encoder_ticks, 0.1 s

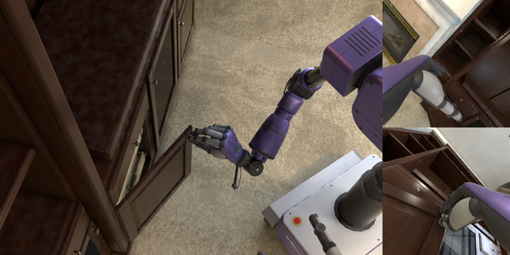R joints -6 27 -25 82 -110 -97 124, 543 -652 168, 62 -79 0, 0 0 100, 15, tips 26 54 218, 41 98 220, 10 93 216, -18 76 98, -40 74 90. L joints 35 22 -20 136 47 -63 88, 654 11 656, 2 -98 -17, -100 -3 4, 168, tips 26 18 216, 37 -182 218, 7 -183 219, -22 -184 213, -49 -181 180. Torso joints 301. Camera 1098 128 1872, -29 -42 -86, -84 54 1
1981,2350,1758,2983,797,939,3462,15,26,54,218,41,98,220,10,93,216,-18,76,98,-40,74,90,2443,2295,1822,3591,2585,1327,3054,168,26,18,216,37,-182,218,7,-183,219,-22,-184,213,-49,-181,180,301

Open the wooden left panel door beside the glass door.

1977,2355,1755,2987,795,941,3468,29,26,47,218,41,109,220,11,105,218,-18,75,101,-39,73,92,2443,2295,1822,3591,2585,1327,3054,168,26,18,216,37,-182,218,7,-183,219,-22,-184,213,-49,-181,180,301
